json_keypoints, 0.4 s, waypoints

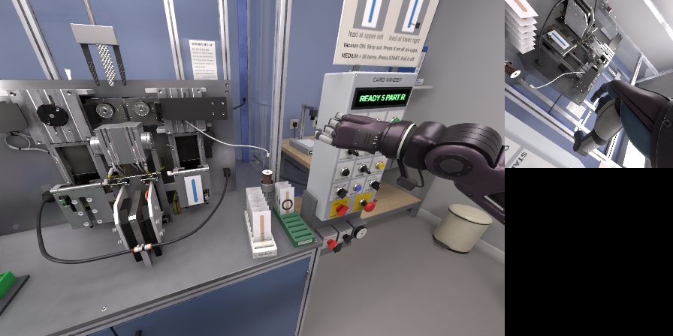R 454 -351 396, 95 -33 0, 33 95 0, 39, tips 13 4 96, 13 75 97, 5 37 62, -8 34 56, -18 33 50. Base. Head -20 26. Camera 136 -35 497, 85 -31 -43, -34 -94 0
{"arm": {"points": [340.6, -311.7, 396.1, 444.4, -378.8, 396.0, 463.7, -322.8, 396.1], "thumb": [13.0, 3.8, 96.3], "index": [12.6, 74.6, 97.3], "middle": [5.3, 36.9, 62.2], "ring": [-8.4, 34.3, 55.6], "little": [-17.6, 33.3, 50.1]}, "base": [0.0, 0.0, 0.000], "head": [-0.350, 0.449]}

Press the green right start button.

{"arm": {"points": [327.3, -441.2, 398.9, 417.6, -525.6, 398.7, 446.6, -473.8, 398.9], "thumb": [12.4, 3.4, 96.6], "index": [12.6, 74.4, 97.3], "middle": [5.3, 36.1, 61.6], "little": [-18.2, 33.3, 49.4]}}
